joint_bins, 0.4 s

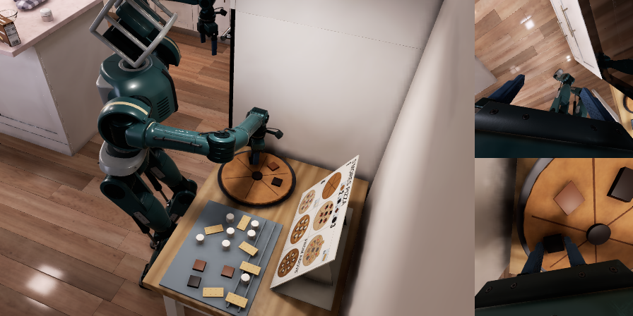R joints 91 12 -107 85 -87 74 -120, 463 -9 39, -1 0 -100, 21 -98 0, 41. L joints 47 131 -37 127 121 -87 40, 221 444 264, 1 0 -100, 52 -85 0, 110. Torso joints 408. Base. Camera 459 -1181 1176, -4 71 -70, 100 8 3

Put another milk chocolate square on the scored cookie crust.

137 148 130 150 131 133 150 103 128 128 128 128 128 128 128 255 128 128 128 128
